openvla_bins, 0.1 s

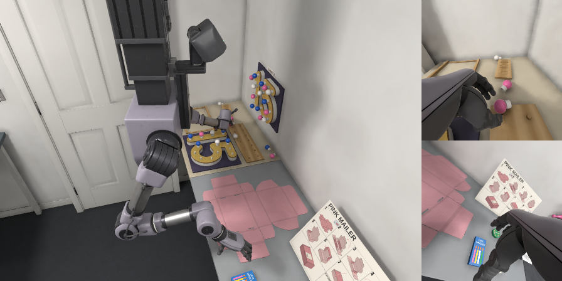R 94 454 1211, 2 84 54, 100 -5 4, 96, tips 15 -12 123, 26 105 124, 5 106 125, -16 106 122, -40 102 103. L 130 -129 2103, 43 50 75, 54 52 -66, 40, tips 15 -19 124, 23 -74 125, 5 -74 125, -11 -40 66, -27 -38 60. Base. Camera 2082, -2 -78 -63

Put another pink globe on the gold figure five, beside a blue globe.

128 128 128 128 128 128 255 128 128 128 128 128 128 128 128 128 128 128 128 128 128 128 131 130 132 128 128 128 94 128 126 128 128 130 128 128 130 128 128 128 128 128 128 128 128 128 128
